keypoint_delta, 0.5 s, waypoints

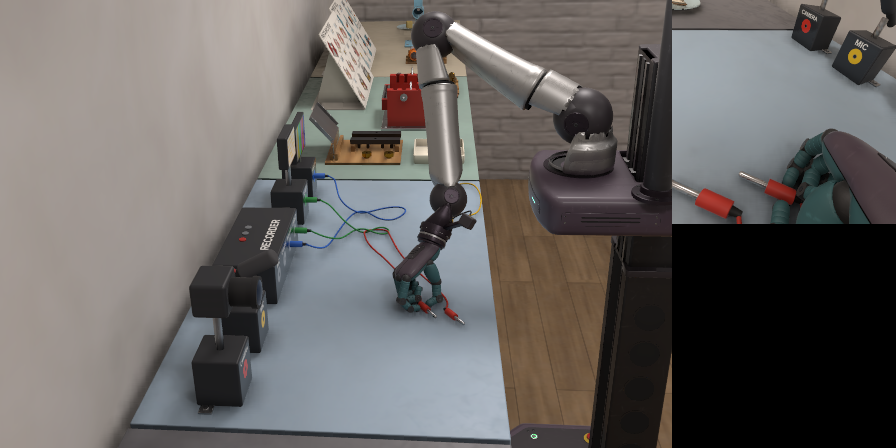R 142 868 1426, 15 94 -31, -89 0 -45, 6, tips 18 31 106, 18 61 107, 7 43 74, -10 40 66, -21 39 59. Base. Camera 864, -2 42 91, 100 4 0

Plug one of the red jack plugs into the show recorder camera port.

R500485499494501497504501503t500511495i502488494m500500497r500500497l500500498 B500500500
